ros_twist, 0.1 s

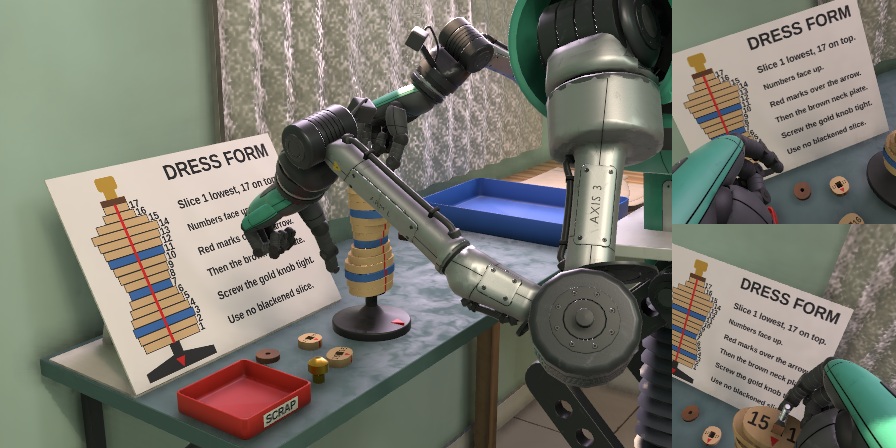R 412 94 240, -2 39 -92, 100 4 -1, 22, tips 16 21 124, 15 70 126, 7 45 66, -10 42 58, -21 41 53. L 373 297 171, 1 -38 -93, -100 -3 0, 54, tips 15 1 124, 16 -93 125, 6 -44 74, -10 -40 66, -21 -39 59. Camera -295 1054 496, 60 -75 -27, -78 -62 -2

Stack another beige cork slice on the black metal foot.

right_twist: {linear: {x: 0.006, y: -0.032, z: 0.039}, angular: {x: 0.00, y: 0.00, z: 0.00}}
right_gripper: {position: 0.025}
right_thumb: {thumb_x: -0.004, thumb_y: -0.011, thumb_z: 0.000}
right_index: {index_x: 0.000, index_y: 0.010, index_z: 0.000}
right_middle: {middle_x: 0.000, middle_y: 0.000, middle_z: 0.000}
right_ring: {ring_x: 0.000, ring_y: 0.000, ring_z: 0.000}
right_little: {little_x: 0.000, little_y: 0.000, little_z: 0.000}
left_twist: {linear: {x: 0.009, y: -0.090, z: -0.046}, angular: {x: 0.14, y: 0.00, z: 0.18}}
left_gripper: {position: 0.037}
left_thumb: {thumb_x: 0.001, thumb_y: -0.040, thumb_z: 0.001}
left_index: {index_x: 0.000, index_y: 0.039, index_z: 0.001}
left_middle: {middle_x: 0.000, middle_y: 0.000, middle_z: 0.000}
left_ring: {ring_x: 0.000, ring_y: 0.000, ring_z: 0.000}
left_little: {little_x: 0.000, little_y: 0.000, little_z: 0.000}
